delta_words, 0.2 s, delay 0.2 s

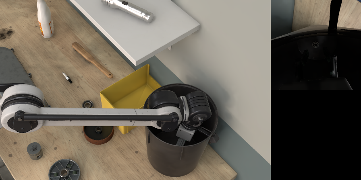R 166 1237 683, -11 99 4, -39 0 -92, 54. Camera 2210, 0 80 60, 100 -1 0

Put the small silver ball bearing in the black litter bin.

R left 3 up 42 near 8 open 1
